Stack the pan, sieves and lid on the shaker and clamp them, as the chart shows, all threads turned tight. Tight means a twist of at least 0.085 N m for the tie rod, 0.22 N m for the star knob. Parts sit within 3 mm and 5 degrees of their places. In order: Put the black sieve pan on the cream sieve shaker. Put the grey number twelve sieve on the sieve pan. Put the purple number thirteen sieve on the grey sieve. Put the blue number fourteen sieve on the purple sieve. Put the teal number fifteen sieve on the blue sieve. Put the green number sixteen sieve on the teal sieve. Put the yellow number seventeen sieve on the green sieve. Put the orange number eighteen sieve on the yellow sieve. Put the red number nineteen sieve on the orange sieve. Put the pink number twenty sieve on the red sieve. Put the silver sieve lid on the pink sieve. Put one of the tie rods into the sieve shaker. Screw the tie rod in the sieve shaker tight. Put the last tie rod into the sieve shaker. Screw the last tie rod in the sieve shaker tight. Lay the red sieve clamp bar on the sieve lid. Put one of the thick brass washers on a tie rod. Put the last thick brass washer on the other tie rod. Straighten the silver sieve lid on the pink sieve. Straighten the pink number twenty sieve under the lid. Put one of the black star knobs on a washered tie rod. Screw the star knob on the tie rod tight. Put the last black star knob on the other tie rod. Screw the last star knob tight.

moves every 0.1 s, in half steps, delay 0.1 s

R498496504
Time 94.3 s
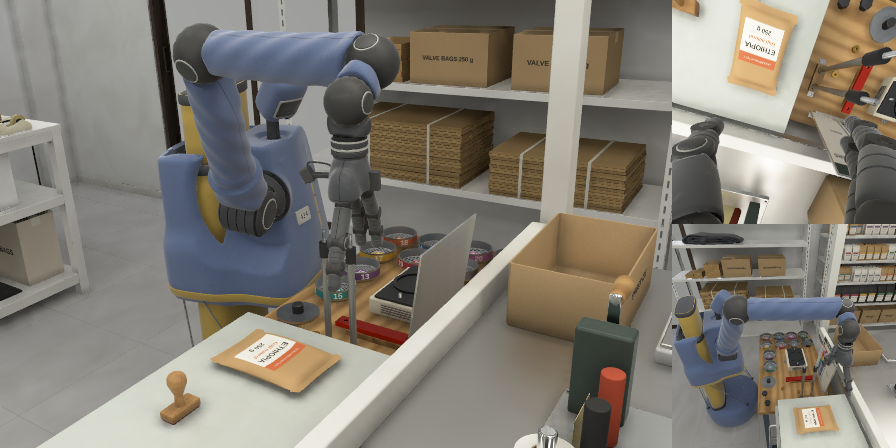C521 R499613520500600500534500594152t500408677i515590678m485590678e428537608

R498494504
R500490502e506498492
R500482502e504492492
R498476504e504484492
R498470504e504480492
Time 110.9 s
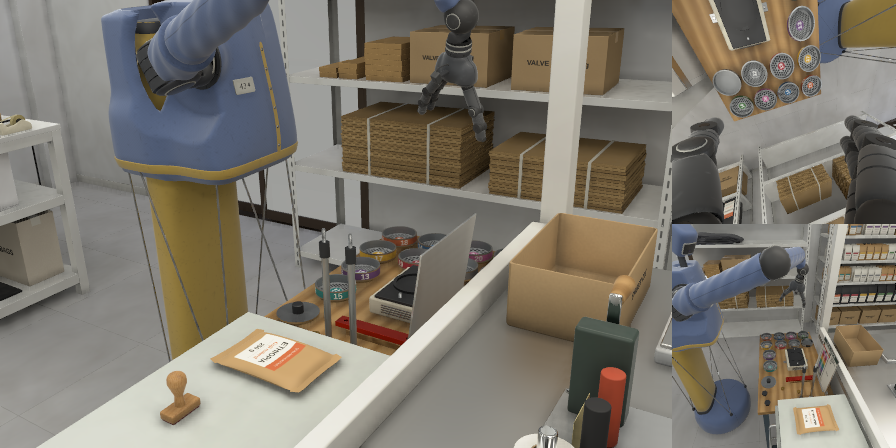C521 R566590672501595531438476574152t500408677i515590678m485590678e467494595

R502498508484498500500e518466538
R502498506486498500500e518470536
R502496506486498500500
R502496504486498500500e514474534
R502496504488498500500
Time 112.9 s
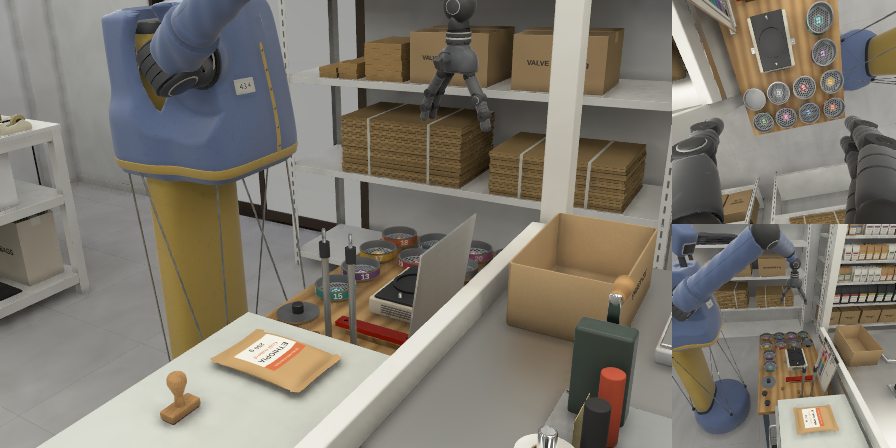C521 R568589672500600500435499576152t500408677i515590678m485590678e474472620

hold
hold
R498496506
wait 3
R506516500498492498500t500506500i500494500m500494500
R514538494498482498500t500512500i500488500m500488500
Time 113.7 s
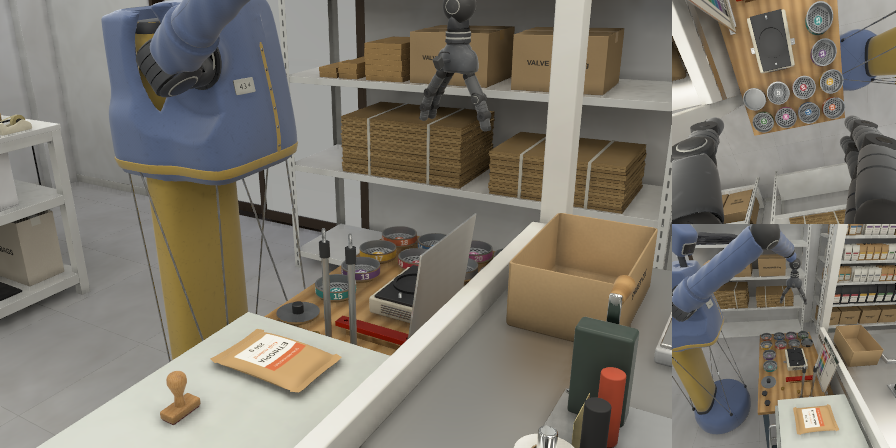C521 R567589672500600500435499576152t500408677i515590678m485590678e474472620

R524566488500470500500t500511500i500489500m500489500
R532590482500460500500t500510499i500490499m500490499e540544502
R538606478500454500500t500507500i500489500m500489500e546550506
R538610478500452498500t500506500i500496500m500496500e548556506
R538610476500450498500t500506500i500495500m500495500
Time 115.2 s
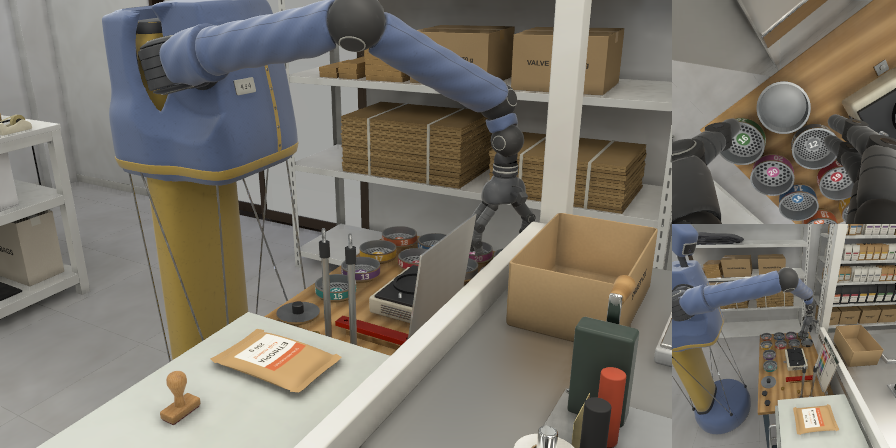C521 R595668653499600500405499468115t500430677i515568678m485568678e505526622

hold
R500496502500500498500
hold
R500500502
R498516500
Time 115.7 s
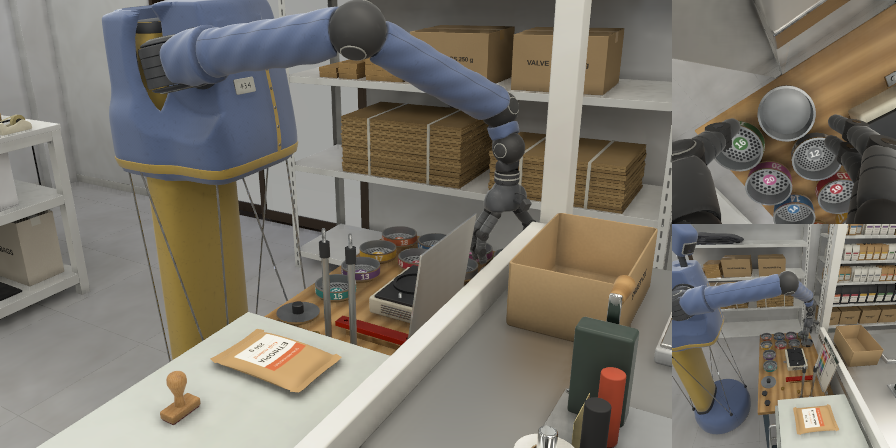C521 R596671653500600500407500464115t500430677i515568678m485568678e505529621

R494532496
R494540496
R498538500e506546498
R500524502e506540500
hold
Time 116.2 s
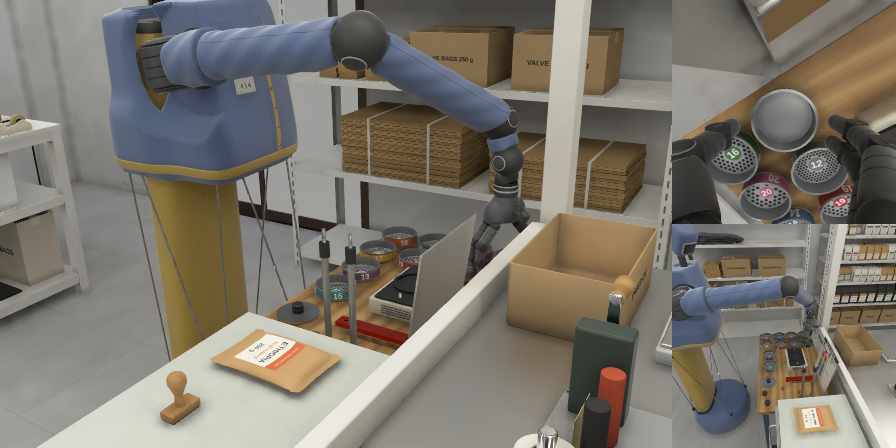C521 R596679652500600500407500464115t500430677i515568678m485568678e506536620

hold
hold
R498498502
hold
R498504502
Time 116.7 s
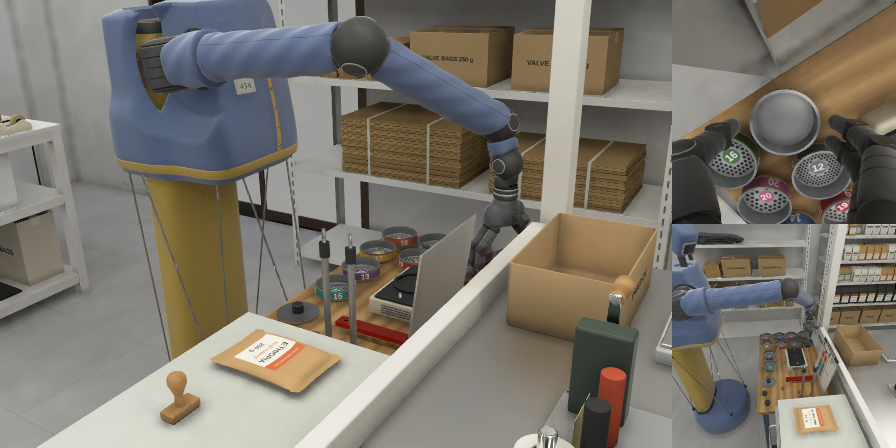C521 R596680652500600500407500464115t500430677i515568678m485568678e506538620

R498516504
R498526504
R500526502
R500518502
hold
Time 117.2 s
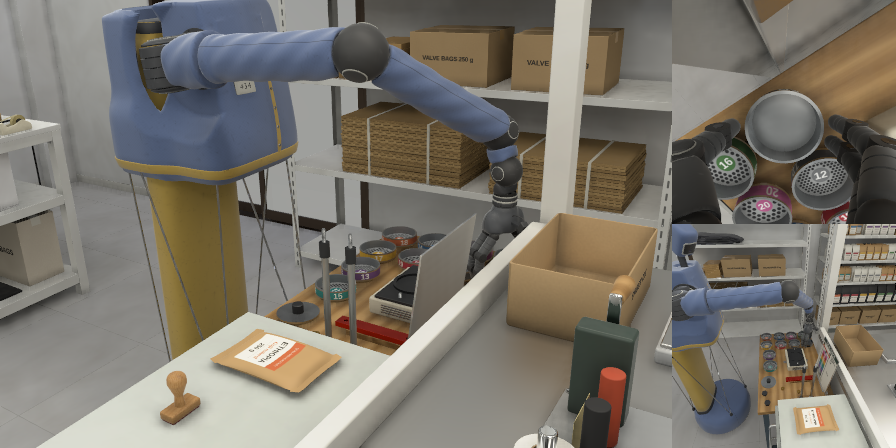C521 R596685652500600500407500464115t500430677i515568678m485568678e507541620

hold
Rt500506500i500495500m500495500
Rt500514500i500487500m500487500
hold
Rt500508500i500494500m500494500
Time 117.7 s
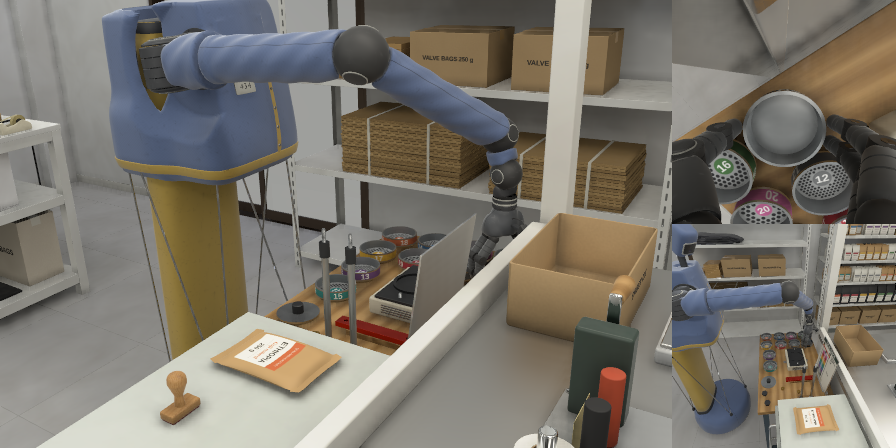C521 R596686652500600500407500464105t500436677i515563678m485563678e507542620

Rt500499500i500496500m500496500
Rt500512500i500486500m500486500
Rt500525499i500477499m500477499
Rt500531497i500475498m500476498
Rt500536495i500472497m500473497
Rm500473497
Rt500534496
Rt500532496i500473497m500474497
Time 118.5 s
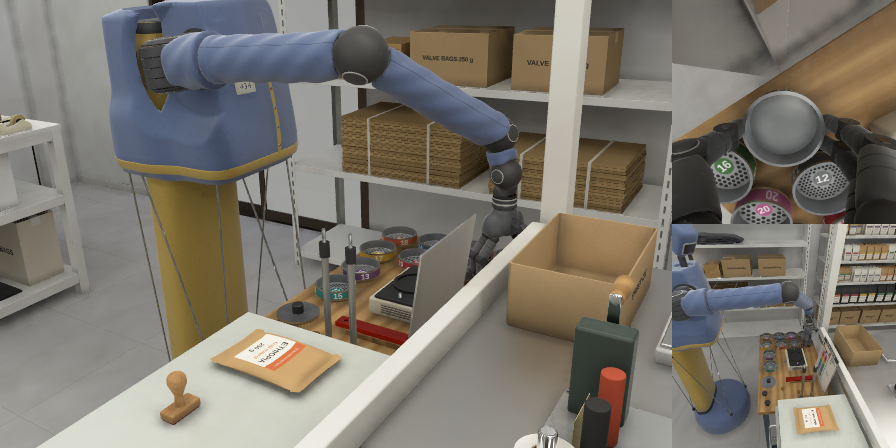C521 R596686652501600500407501464094t500440677i515556678m485556678e507542620

hold
R500496502t500530497i500475498m500476498
R500482502t500529497
R498464502i500476498
R490442500498506500500
R480430496498514500500
R460438488500530500500
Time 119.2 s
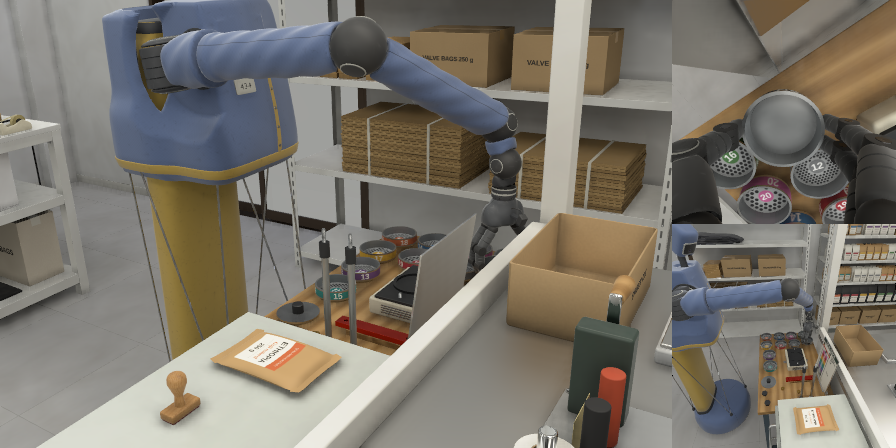C521 R594678651501600499406501467094t500440677i515556678m485556678e505537619

R440454484500546500500
R426466478500556502500e448492436
R420470478500560502500e444494436
R418476478500560500500e442502436
R418480478500562502500e440510436
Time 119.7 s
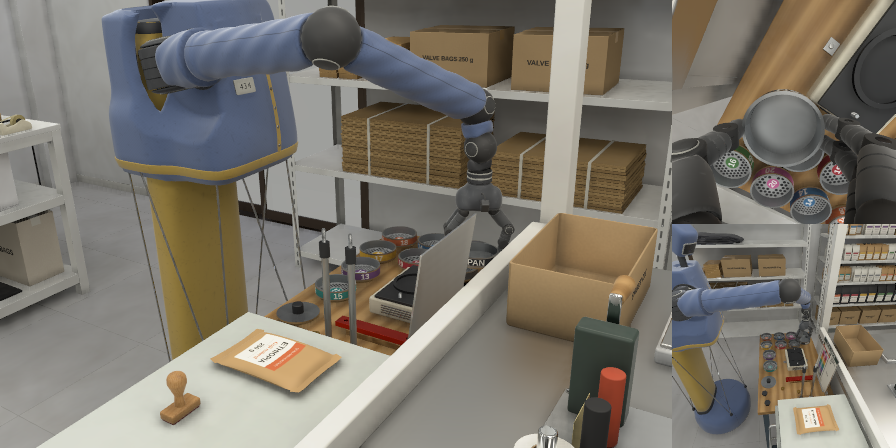C521 R576667646501600499401501513094t500440677i515556678m485556678e492531603

R420482478502562502500e440512440
R418488476500560502500e440514444
R422494478500556500500e442514450
R430498482500552502500
R448498488500540502500
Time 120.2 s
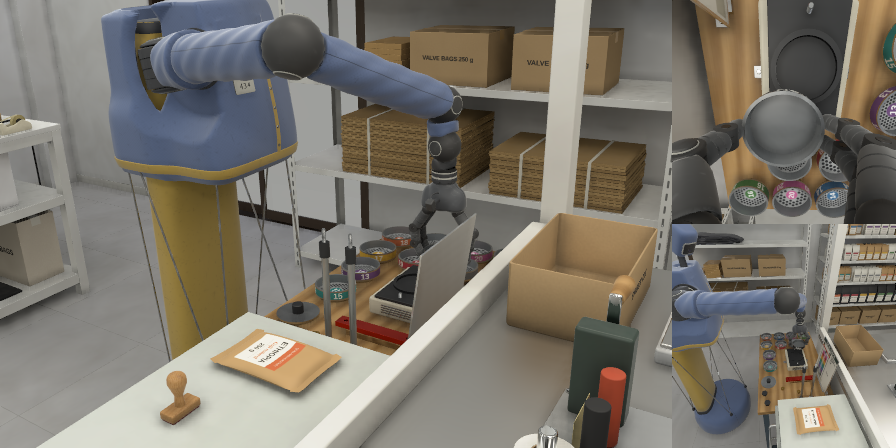C521 R555664639501600499423501564094t500440677i515556678m485556678e474532586

R468498492500526502500
R484498498500512502500
hold
hold
R500496502
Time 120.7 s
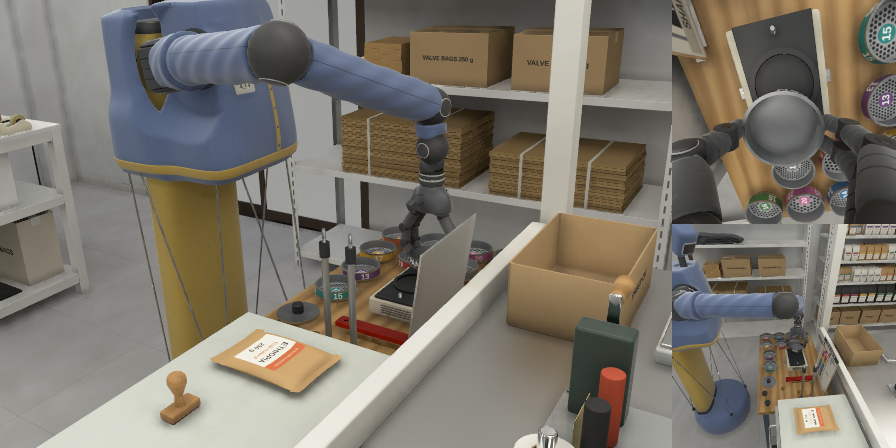C521 R549665637500600500435500576094t500440677i515556678m485556678e468534581

hold
hold
R488500492
R476504480
R460510468
R454512462
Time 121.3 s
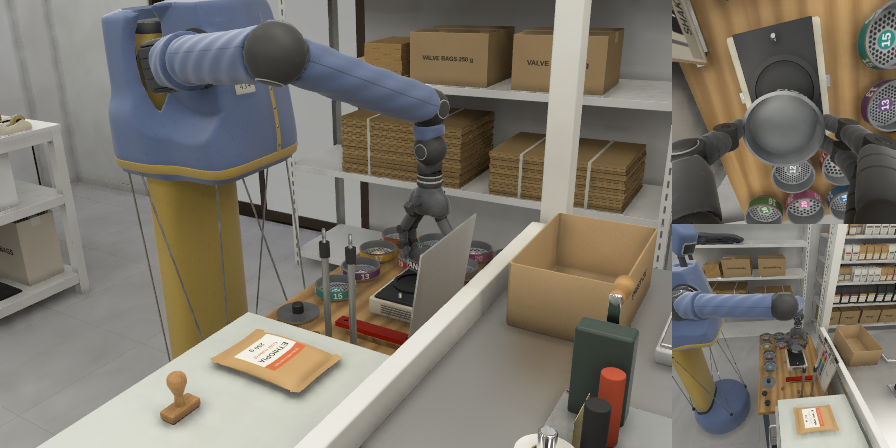C521 R546665635500600500435500576094t500440677i515556678m485556678e465535580

R466516470e466510478
R482520486e486514490
R494522498e500516498
R498522502t500522499i500482499m500482499e504516500
R498512502t500507500i500494500m500494500
